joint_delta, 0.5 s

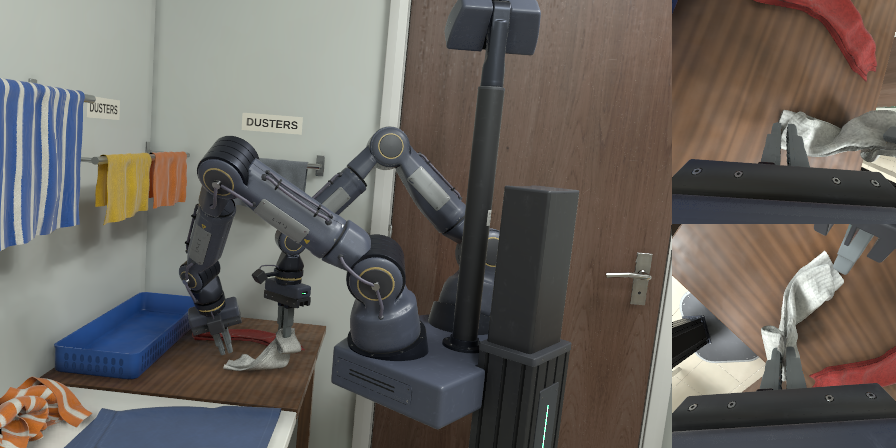R joints -50 62 -5 90 -13 44 -35, 374 138 89, 0 0 -100, 100 4 0, 5. L joints 38 45 21 103 -14 32 -48, 455 248 47, 9 -43 -90, -59 -75 30, 6. Torso joints 539. Base. Camera -678 1130 552, 67 -73 -13, -73 -68 8

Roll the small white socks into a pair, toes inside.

R496490499521499491505495 L504498509508489524470502 B500500500
